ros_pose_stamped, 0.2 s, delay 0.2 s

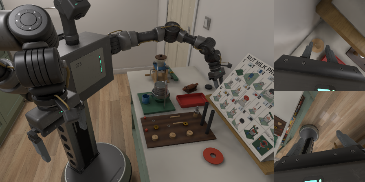R 422 -387 398, 0 0 -100, 0 -100 0, 110. L 687 539 113, 44 -17 -88, -35 -94 0, 42. Base. Camera 752 -565 768, -44 70 -56, 86 52 -2
right_pose: {position: {x: 0.4223, y: -0.3873, z: 0.3982}, orientation: {x: 1.000, y: 0.000, z: 0.000, w: 0.000}}
right_gripper: {position: 0.1100}
left_pose: {position: {x: 0.6874, y: 0.5389, z: 0.1127}, orientation: {x: 0.955, y: -0.172, z: 0.238, w: 0.044}}
left_gripper: {position: 0.0417}
base: {forward: 0.0000, left: 0.0000, turn_left: 0.000}

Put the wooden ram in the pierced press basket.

right_pose: {position: {x: 0.4222, y: -0.3875, z: 0.3982}, orientation: {x: 1.000, y: 0.000, z: 0.000, w: 0.000}}
left_pose: {position: {x: 0.6888, y: 0.5386, z: 0.0946}, orientation: {x: 0.956, y: -0.168, z: 0.238, w: 0.043}}
base: {forward: 0.0000, left: 0.0000, turn_left: -0.001}
